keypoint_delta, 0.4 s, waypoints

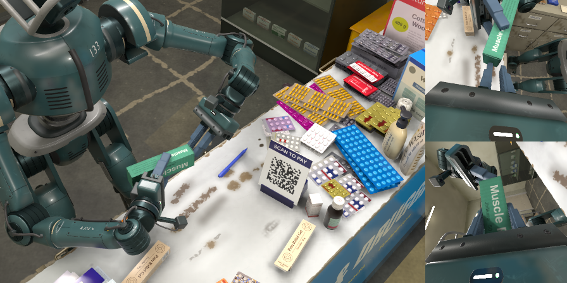R -84 907 766, 28 -1 96, 0 100 1, 47. L -19 908 824, -57 71 -43, -60 0 80, 16. Base. Camera 1955, 2 73 68, 100 -3 0

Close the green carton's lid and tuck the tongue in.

R500500501502504499502495499 L504500500499500503492500509 B500500500
